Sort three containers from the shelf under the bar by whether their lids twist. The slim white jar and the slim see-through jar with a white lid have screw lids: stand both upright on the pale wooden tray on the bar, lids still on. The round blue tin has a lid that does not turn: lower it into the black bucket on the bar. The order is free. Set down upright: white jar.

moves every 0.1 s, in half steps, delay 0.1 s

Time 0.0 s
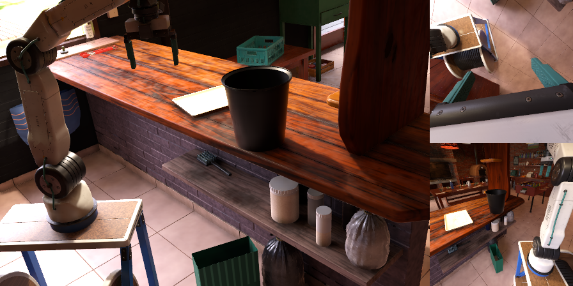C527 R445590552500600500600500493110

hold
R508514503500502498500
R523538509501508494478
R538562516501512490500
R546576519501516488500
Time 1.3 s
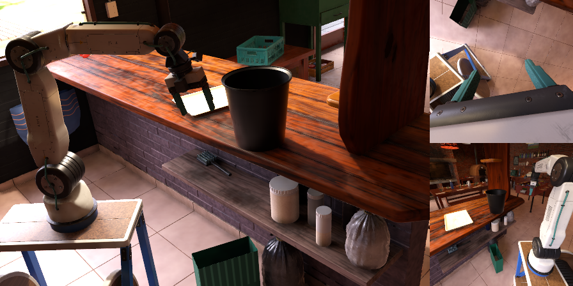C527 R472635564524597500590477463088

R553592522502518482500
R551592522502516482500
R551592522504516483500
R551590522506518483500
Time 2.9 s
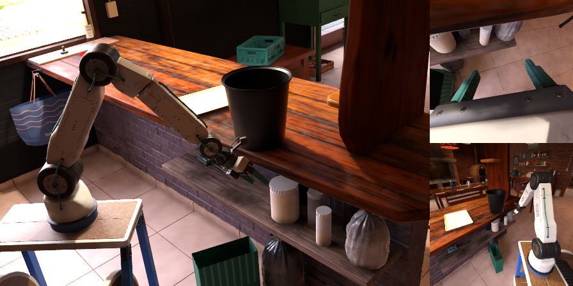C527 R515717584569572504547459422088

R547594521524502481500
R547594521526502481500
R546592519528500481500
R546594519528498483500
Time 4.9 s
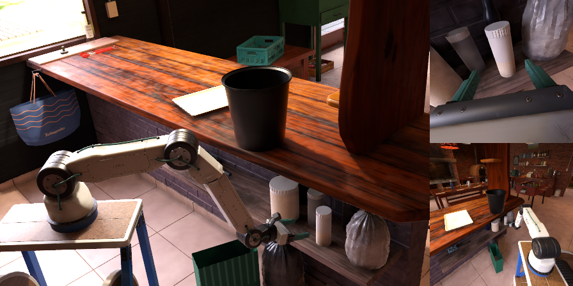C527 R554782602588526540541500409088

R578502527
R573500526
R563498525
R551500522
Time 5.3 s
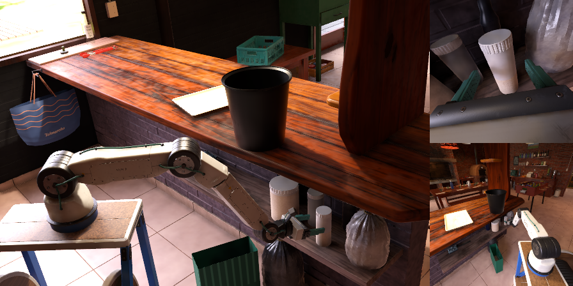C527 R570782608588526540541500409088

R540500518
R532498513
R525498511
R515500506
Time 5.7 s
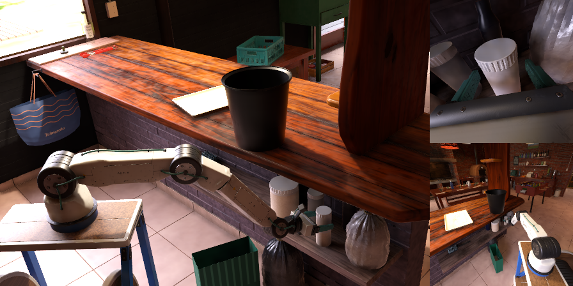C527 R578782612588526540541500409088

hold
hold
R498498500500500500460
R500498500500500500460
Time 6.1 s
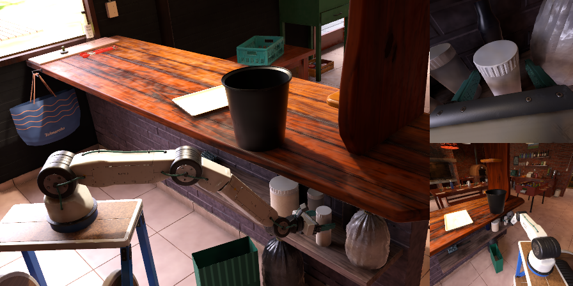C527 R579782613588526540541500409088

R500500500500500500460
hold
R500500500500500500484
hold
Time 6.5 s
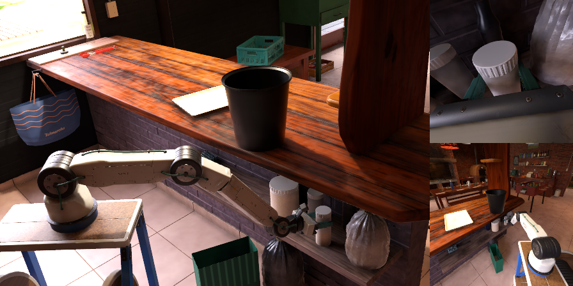C527 R579782613588526540541500409056

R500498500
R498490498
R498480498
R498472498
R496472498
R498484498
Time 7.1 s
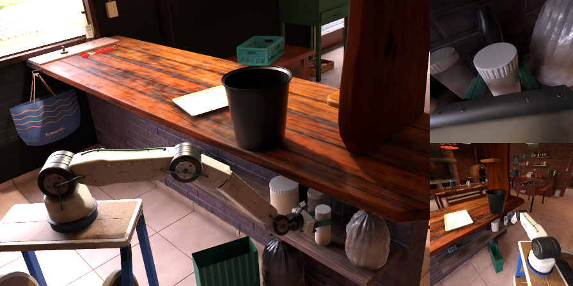C527 R579779612588526540541500409057

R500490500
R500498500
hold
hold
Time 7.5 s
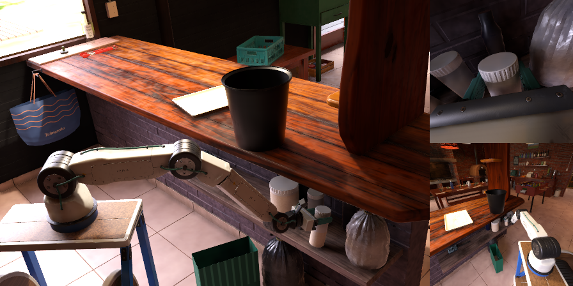C527 R579777612588526540541500409058

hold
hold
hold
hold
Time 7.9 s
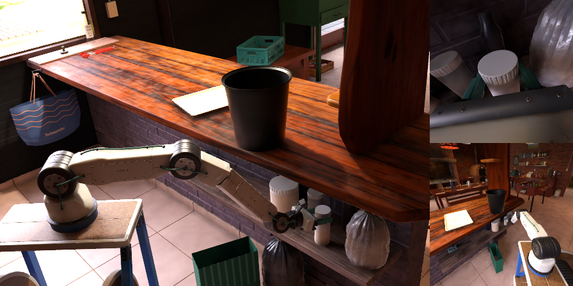C527 R579777612588526540541500409060

hold
R489484495500500498490
R477472491500500500490
R456464485
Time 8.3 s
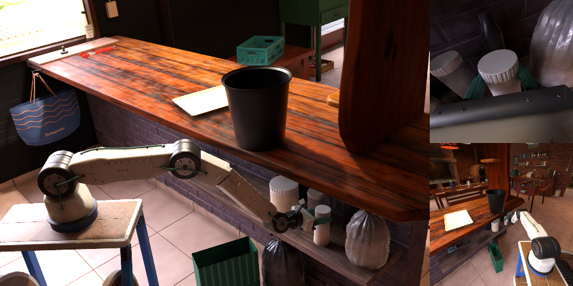C527 R578776612588526540541500409055

R435464481
R421456479
R413450482
R410444488500500500500
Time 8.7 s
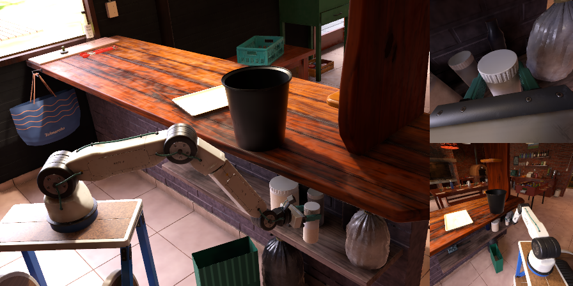C527 R565768608588526540541500409055

R409440492
R409438494500500502500
R411438496
R413438498498500500500
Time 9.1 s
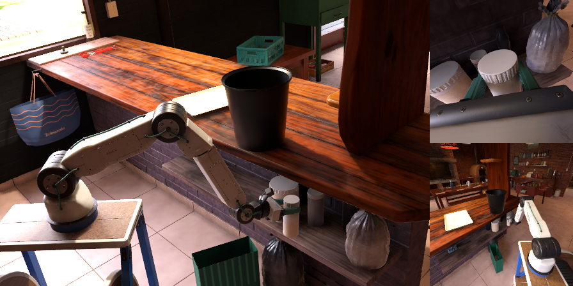C527 R545755605588527539541501409055

R413436498498500500500
R411436500
R412434502500500502500
R414434506
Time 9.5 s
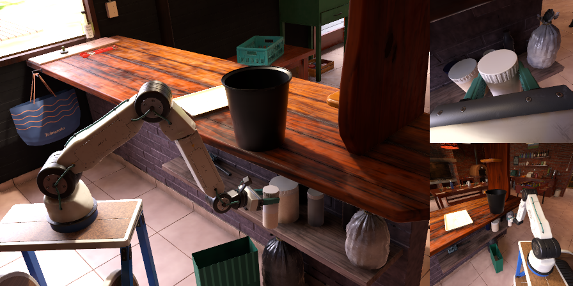C527 R525742604588528539540500409055

R417432509500498500500
R417430513
R419428517500498500500
R425426527500496500500
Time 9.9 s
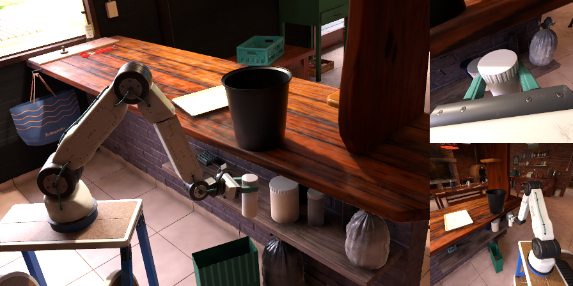C527 R507727605587529539541500409055

R429424534500494500500
R434424544500494500500
R441422551500494500500
R446422558500492500500
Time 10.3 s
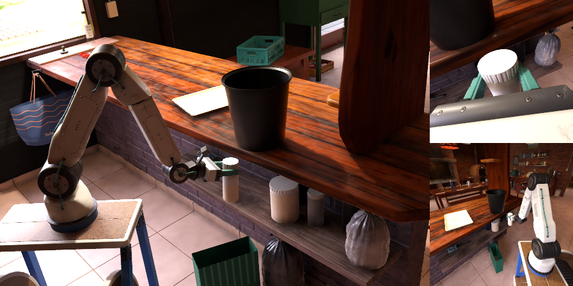C527 R491711612586530542544500410055

R451424562500490500500
R457424567500490498500
R462424573500490498500
R466426576500488498500
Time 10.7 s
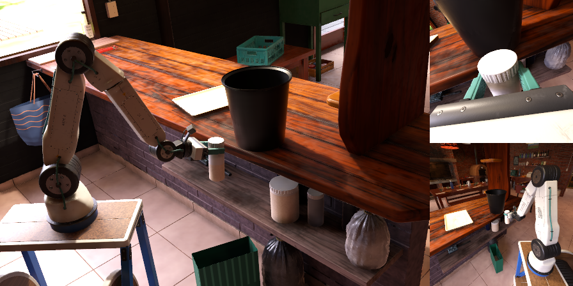C527 R480694625583530547549500413055

R469428578500488500500
R475430581500488500500
R480430587500486498500
R486438590500486498500
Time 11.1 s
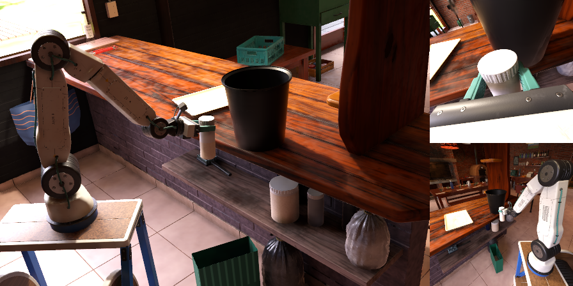C527 R472679643579530553556499417055

R490444594502486500500
R497452599502486500500
R503460602502486500500
R510472604502488500500
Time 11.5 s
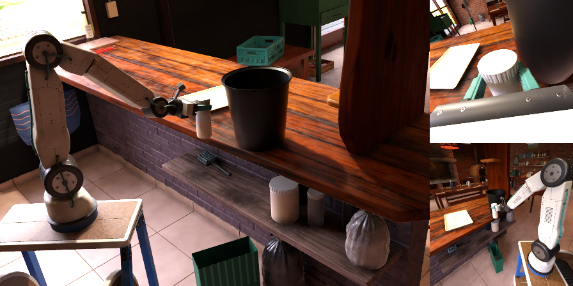C527 R470666664573529561564499424055

R514480605502488500500
R516484607502488500500
R518488609502488500500
R520490606502490498500
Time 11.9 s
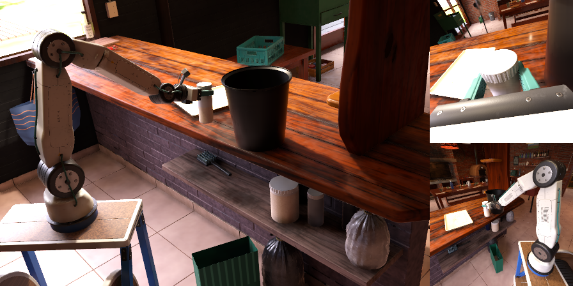C527 R472661687567529568571501430055

R522492606500492498500
R520494606502492498500
R520498606502492500500
R520500606502494500500
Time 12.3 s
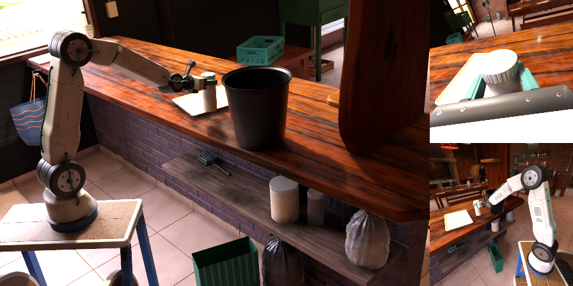C527 R475660711563528573576500434055

R522500606502496498500
R522502606502496498500
R522504604502496498500
R522508604502496498500
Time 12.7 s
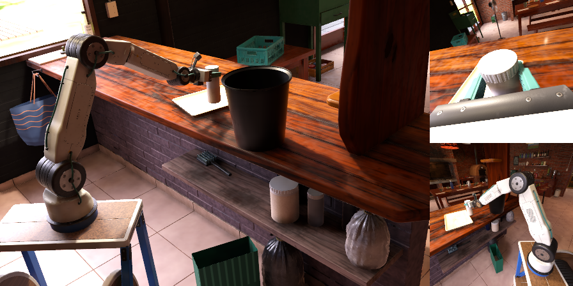C527 R479660735560527575578501437055

R522512604500496498500
R521518596
R520524586500498500500
R518528570
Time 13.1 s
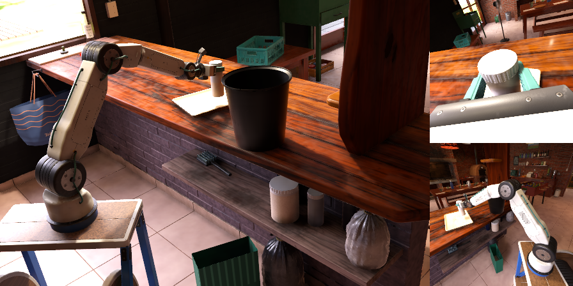C527 R483662757558526577580500439055

R516528555
R512530533
R506532515
R503528506
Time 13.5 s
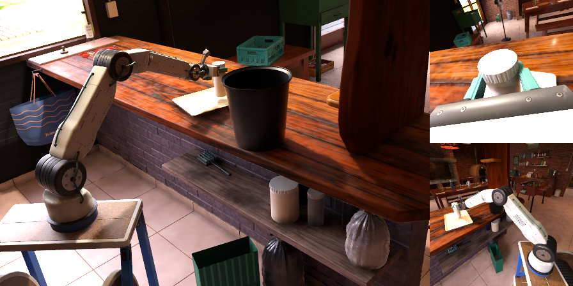C527 R486669770558526577580500440055

R500524502
R500514498
R500504498
hold
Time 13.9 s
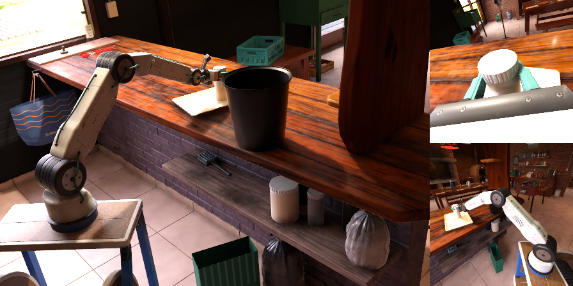C527 R486674771558526577580500440055

hold
R500502500500500500531
hold
hold
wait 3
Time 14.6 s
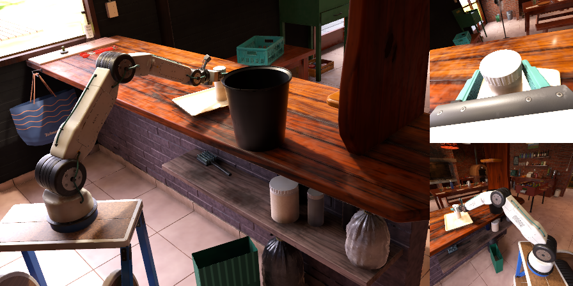C527 R486674771558526577580500440086

hold
hold
R490496487
R474492467
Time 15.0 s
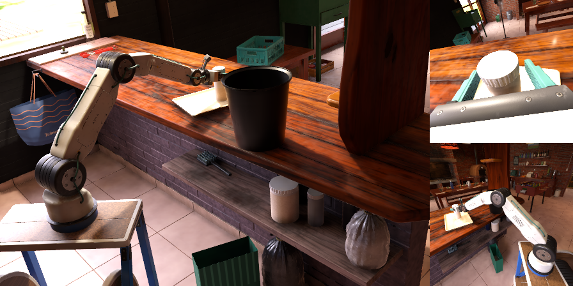C527 R486674771558526577580500440086

R459486444
R452488427498500500500
R452494413
R461508402496502502500
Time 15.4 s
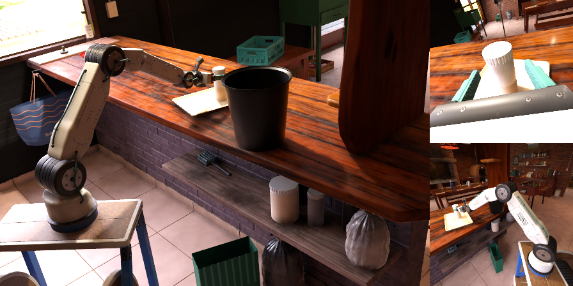C527 R477672757558526577580500440086

R470520397494504505500
R476524396494506505500
R478528396494506503500
R482530395494506503500
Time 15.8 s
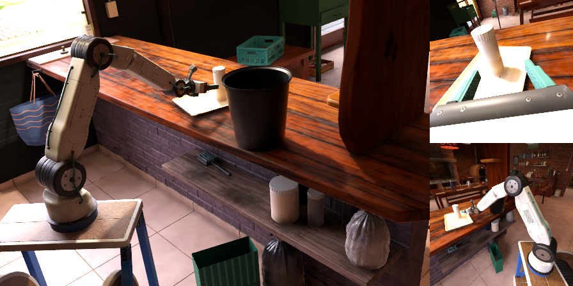C527 R471676734560530574578500438086

R484532397494504505500
R484532395494506505500
R484534397494506505500
R484534397494506505500
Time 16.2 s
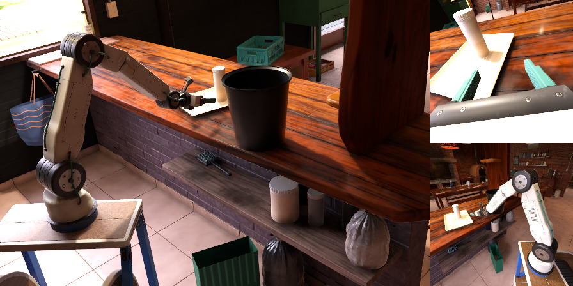C527 R467683711562534571576499435086

R486536397494506503500
R486536397494506503500
R487536399494506505500
R487540399494506505500
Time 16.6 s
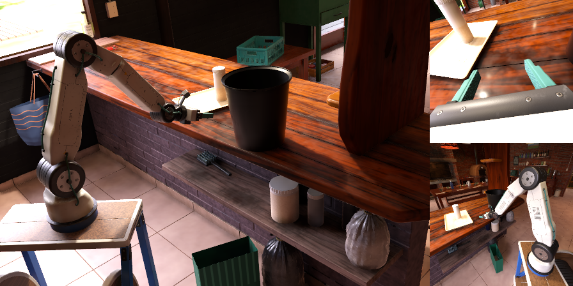C527 R465691689563539567573499432086

R491544398496506502500
R497550402496508502500
R504556407496506504500
R511564416497504506500
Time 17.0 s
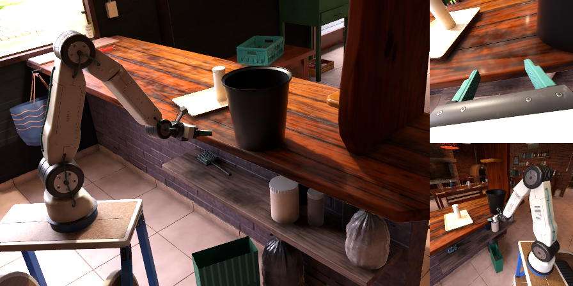C527 R463701667566542563570498428086

R524572423497504506500
R535576432498504504500
R548576440
R560572447
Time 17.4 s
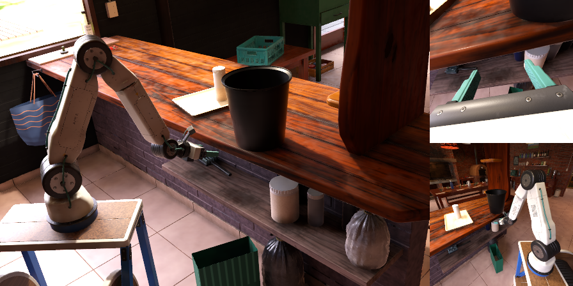C527 R470717650565546561568500427086

R569568454500500502500
R574564459
R578562463502498498500
R581560465504498498500
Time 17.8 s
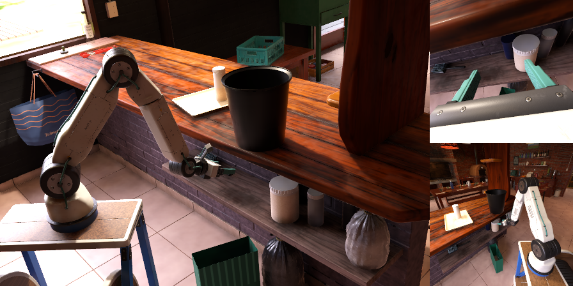C527 R486731641565546561569501427086

R581558467504498498500
R583558469504498496500
R583558469504498496500
R583556469506498495500
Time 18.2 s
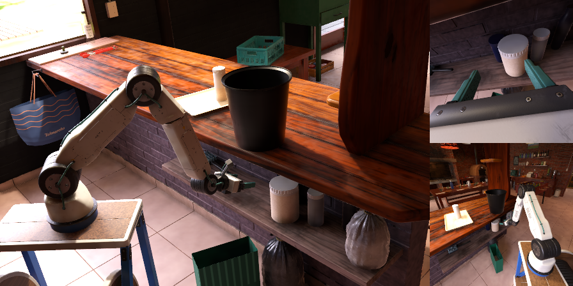C527 R504745634564542564570501429086

R585556468506498495500
R585558470504498496500
R583558470503498494500
R583558472505498493500
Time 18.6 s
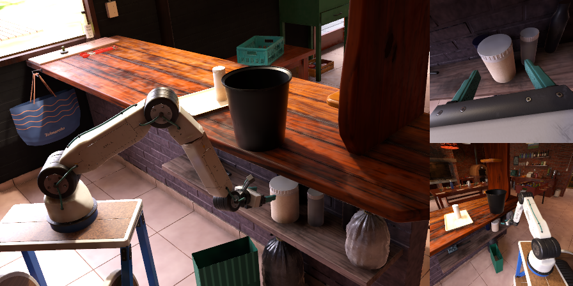C527 R523758628564537567572501431086

R583556472505498493500
R584558474505496493500
R582558479503498494500
R577556487504498496500
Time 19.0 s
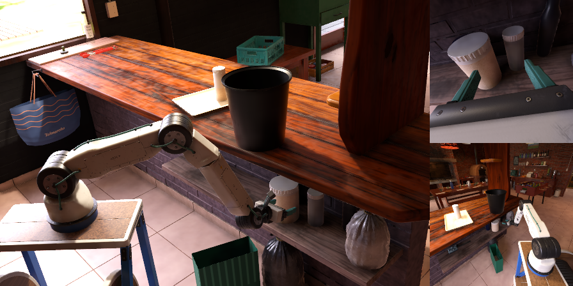C527 R542771623564532570574501433086

R568550496504498496500
R553542508
R534528512
R515510508
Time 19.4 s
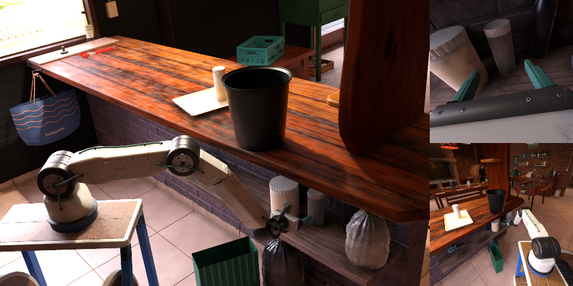C527 R555781623563529572575500434086

hold
hold
hold
R519500522
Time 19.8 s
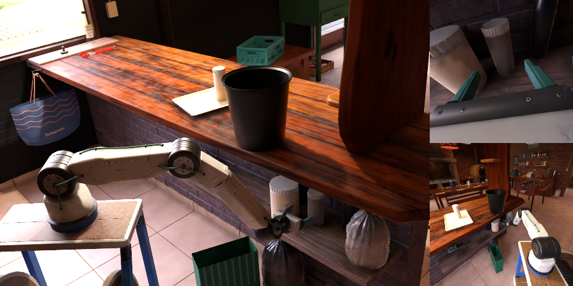C527 R556782624564529572575500434086

R539500542
R546500553
R546498549
R543498545
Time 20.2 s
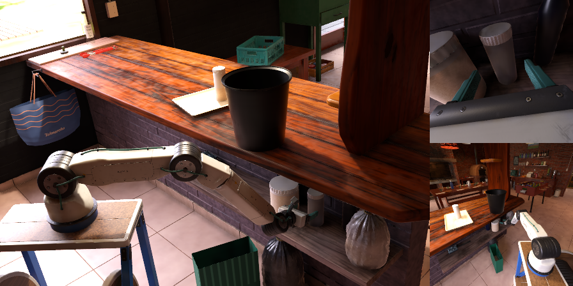C527 R564782633564529572575500434086

R539498540
R532498537
R530498533
R527500527
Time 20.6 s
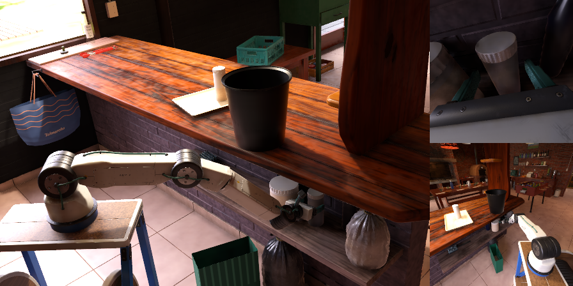C527 R572782642563529572575500434086

R523500522
R518500518
R514498515
R507500509
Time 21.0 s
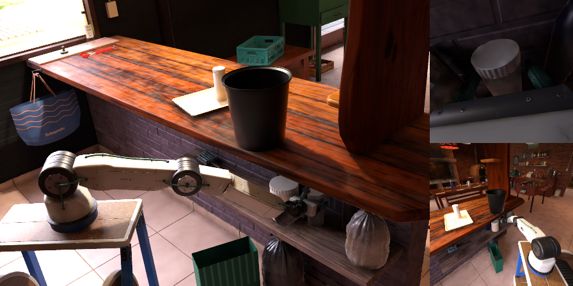C527 R577782646564529572575500434086

hold
hold
R500498500502502500465
R500498500
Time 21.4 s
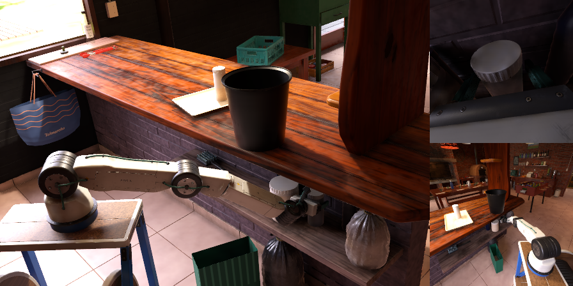C527 R577782647564529571575500433086

hold
hold
hold
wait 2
R500490498
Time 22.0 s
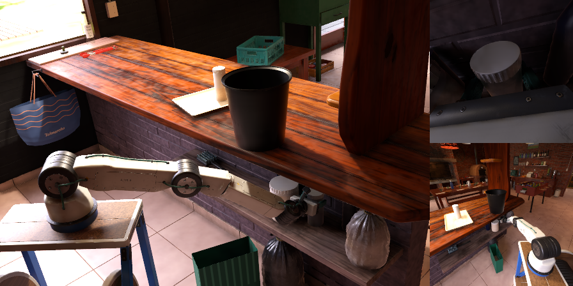C527 R577782647564528571574500433064

R498480498
R498474496
R498474496
R498484498
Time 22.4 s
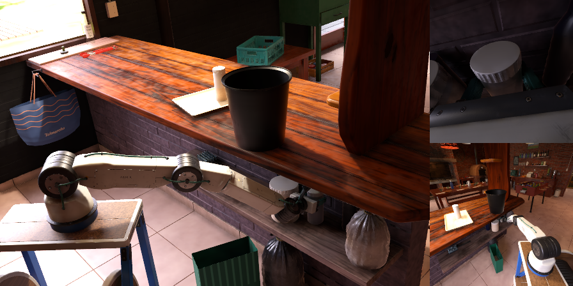C527 R577778647564528571574500433064

hold
hold
hold
hold
R483490478
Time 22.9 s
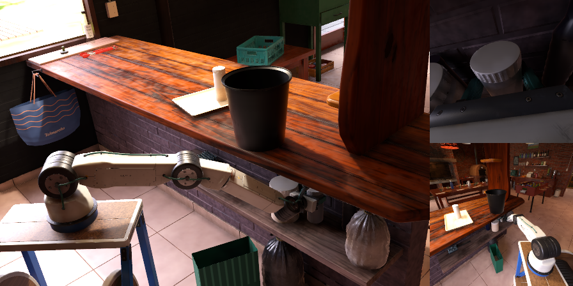C527 R577777647564528571574500433064

R467482453500498500500
R447472440
R427470442
R414460451
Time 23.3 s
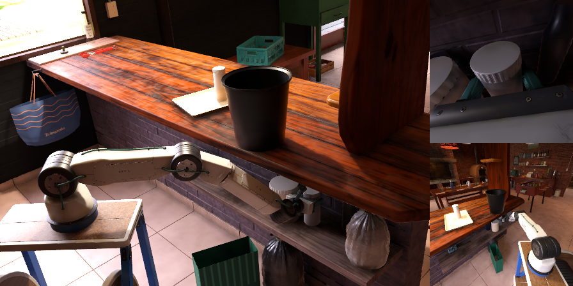C527 R570774638564528571574500433064

R405460464
R401460479500498502500
R398460489
R397460496
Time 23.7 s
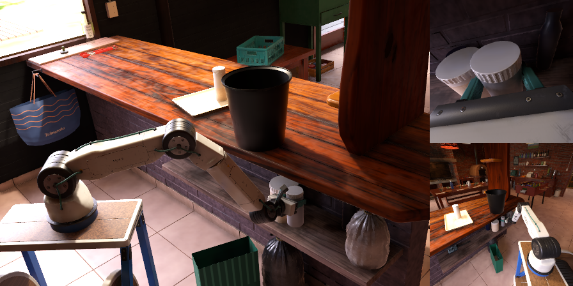C527 R550765629564529571574501433064

R397460499
R398460505502498502500
R398460507
R396458508500498502500
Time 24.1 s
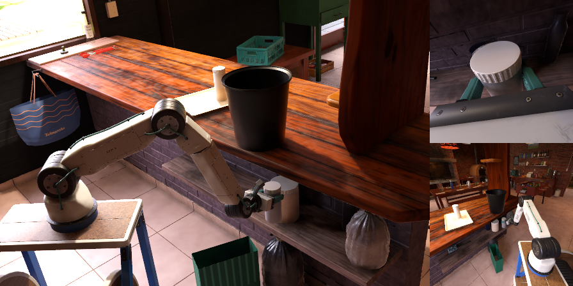C527 R528756628563529572575502433064

R396458510
R399458513
R401456515500500502500
R401450517
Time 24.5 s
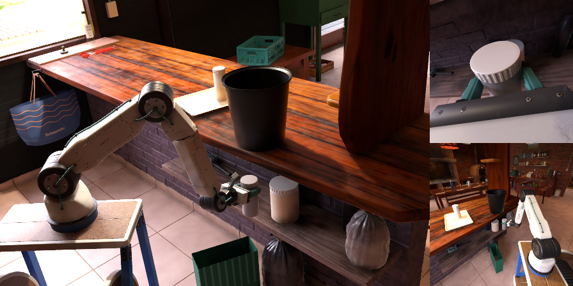C527 R505747630563529572575502434064

R404446521500498502500
R410442526498498502500
R417436533
R426428539
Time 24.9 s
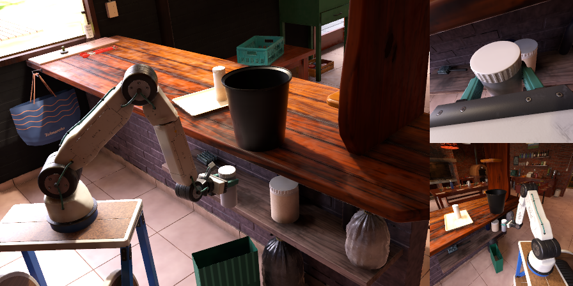C527 R485736633563531572575503434064

R434422544
R443420547
R449418550498498500500
R456414553
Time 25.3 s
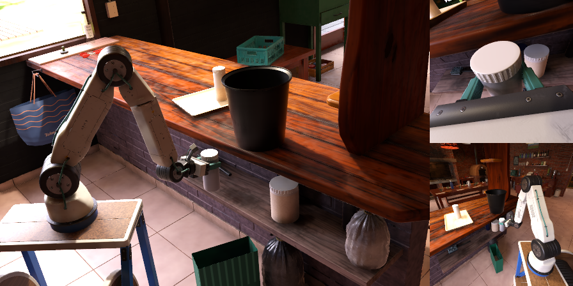C527 R470719642563531571575503434064

R458412553
R462414553500500500500
R462414557
R462414559
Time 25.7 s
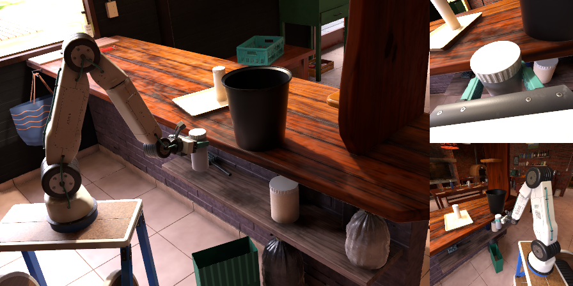C527 R460700654562532571575502434064

R464416558498498500500
R467418564
R474424571500496498500
R483434584502494498500
